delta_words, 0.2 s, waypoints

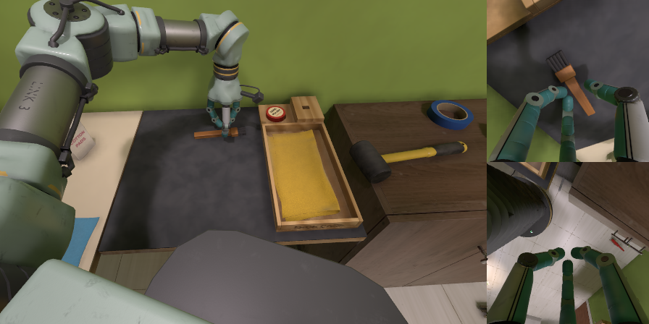R 379 296 134, -1 100 0, 100 1 6, 13, tips 0 -14 146, 13 7 146, -13 7 146. L -58 459 516, -10 99 -7, 14 -5 -99, 22, tips 0 37 146, 8 -5 147, -9 -5 147. Base. Head 19 50. Camera 1286, 0 77 63, 100 0 0

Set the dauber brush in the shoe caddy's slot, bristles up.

R right 0 open 1t500499500i500500500m500500500 L right 1 down 12 tipaway 0 open 1t500501501i500500500m500500500 B500500500
